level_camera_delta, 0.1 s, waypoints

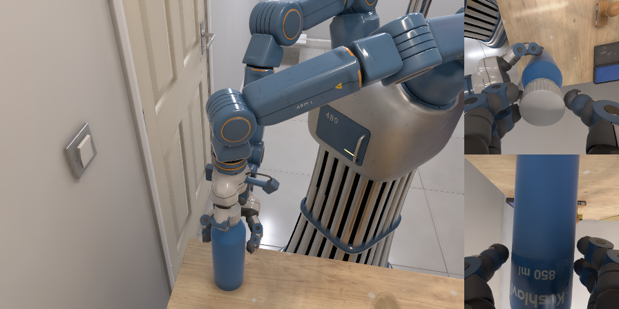R -4 675 503, -21 37 -90, 97 0 -22, 77, tips 0 -49 115, 15 49 117, -16 51 117. L -3 556 486, 0 100 0, -30 0 -95, 50, tips 0 37 115, 14 -35 117, -17 -35 117. Camera 811, 0 65 76, 100 0 0

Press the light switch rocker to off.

R500500500500500500503t500497501i500501500m500499500 L500500500500500500503t500501500i500498500m502497500
